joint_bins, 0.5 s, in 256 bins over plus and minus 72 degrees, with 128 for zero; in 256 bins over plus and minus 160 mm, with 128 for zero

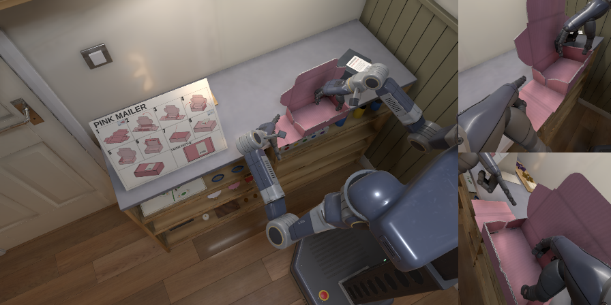R joints 16 34 -38 95 27 -84 -5, 525 -61 914, 0 -1 -100, 82 57 -1, 64, tips 15 7 124, 23 86 125, 7 86 125, -10 40 66, -22 39 59. L joints 57 34 -56 86 68 -80 -15, 486 182 876, -23 -42 -88, -88 48 0, 96, tips 20 31 114, 27 -145 95, 5 -40 64, -10 -37 59, -21 -38 54. Torso joints 591. Base. Camera -21 584 1961, 44 -17 -88, -43 -90 -4

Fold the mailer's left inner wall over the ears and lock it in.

123 120 125 116 118 146 132 170 128 128 128 128 128 128 128 128 128 128 128 128 128 128 128 140 128 122 135 125 123 93 255 128 128 128 129 128 129 128 128 128 128 128 128 128 128 128 128 128 128 128
